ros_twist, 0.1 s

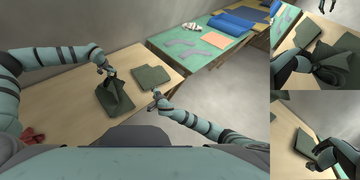R 390 -128 102, 37 3 -93, 93 7 37, 30, tips 12 18 105, 18 61 105, 4 60 105. L 460 165 182, -20 31 -93, -50 78 37, 1, tips 14 -44 102, 17 -58 105, 4 -56 104. Base. Head 0 56. Camera 82 0 657, 52 0 -85, 0 -100 0

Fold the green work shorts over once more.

right_twist: {linear: {x: 0.000, y: 0.000, z: 0.000}, angular: {x: 0.00, y: 0.00, z: 0.00}}
right_gripper: {position: 0.030}
right_thumb: {thumb_x: 0.000, thumb_y: 0.000, thumb_z: 0.000}
right_index: {index_x: 0.000, index_y: 0.000, index_z: 0.000}
right_middle: {middle_x: 0.000, middle_y: 0.000, middle_z: 0.000}
left_twist: {linear: {x: 0.064, y: -0.084, z: -0.097}, angular: {x: 0.00, y: 0.00, z: 0.00}}
left_gripper: {position: 0.000}
left_thumb: {thumb_x: 0.000, thumb_y: 0.000, thumb_z: 0.000}
left_index: {index_x: 0.000, index_y: 0.000, index_z: 0.000}
left_middle: {middle_x: 0.000, middle_y: 0.000, middle_z: 0.000}
cmd_vel: {linear: {x: 0.000, y: 0.000}, angular: {z: 0.00}}
head: {pan: 0.00, tilt: 0.00}
